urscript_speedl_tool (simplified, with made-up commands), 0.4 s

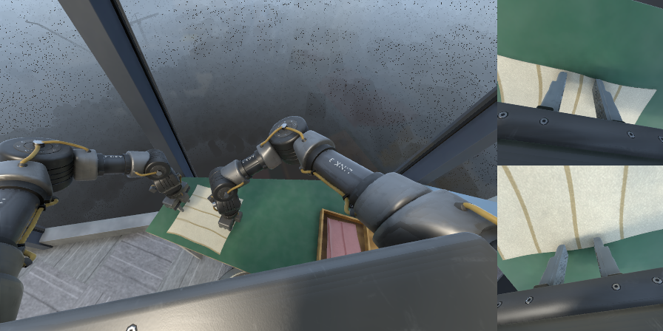R -69 710 239, 0 100 0, 33 0 94, 39. L -294 710 319, 0 100 0, 34 0 94, 39. Base. Camera 731, 0 79 61, 100 0 0

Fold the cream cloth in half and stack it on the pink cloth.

right: speedl(in_tool([0.000, -0.001, 0.024, 0.00, 0.00, 0.00]), a=5)
right: rq_move(178)
left: speedl(in_tool([0.001, 0.000, 0.025, 0.00, 0.00, -0.01]), a=5)
left: rq_move(178)
set_base([0.000, 0.000, 0.000])
